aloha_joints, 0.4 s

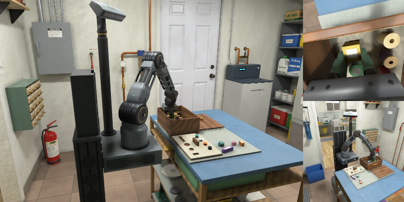R joints -44 32 108 22 31 116, 374 355 63, -1 26 -96, 100 1 0, 33. Torso joints 470. Base. Camera -107 -965 561, 25 93 -26, 96 -26 -1
[-0.770, 0.557, 1.894, 0.386, 0.539, 2.016, 0.35, 0.470, 0.000, 0.000, 0.000]

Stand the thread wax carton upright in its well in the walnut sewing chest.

[-0.775, 0.578, 1.891, 0.375, 0.520, 2.017, 0.00, 0.470, 0.000, 0.000, 0.000]
